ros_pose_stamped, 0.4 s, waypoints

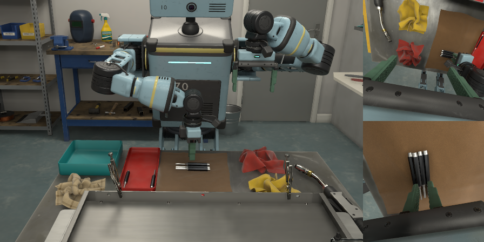R 405 16 58, 0 0 -100, 99 13 0, 19. L 449 210 329, 0 0 -100, 0 -100 0, 110. Base. Camera 1607 13 659, -93 -3 -36, -3 100 1
right_pose: {position: {x: 0.4045, y: 0.0156, z: 0.0576}, orientation: {x: 0.661, y: 0.750, z: 0.001, w: 0.002}}
right_gripper: {position: 0.0186}
left_pose: {position: {x: 0.4495, y: 0.2102, z: 0.3291}, orientation: {x: -1.000, y: 0.000, z: -0.001, w: 0.002}}
left_gripper: {position: 0.1100}
base: {forward: 0.0000, left: 0.0000, turn_left: 0.000}

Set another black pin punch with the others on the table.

right_pose: {position: {x: 0.4451, y: -0.0569, z: 0.0594}, orientation: {x: 0.463, y: 0.886, z: 0.000, w: 0.001}}
left_pose: {position: {x: 0.4495, y: 0.2103, z: 0.3290}, orientation: {x: -1.000, y: 0.000, z: -0.001, w: 0.002}}
base: {forward: -0.0001, left: -0.0001, turn_left: 0.000}
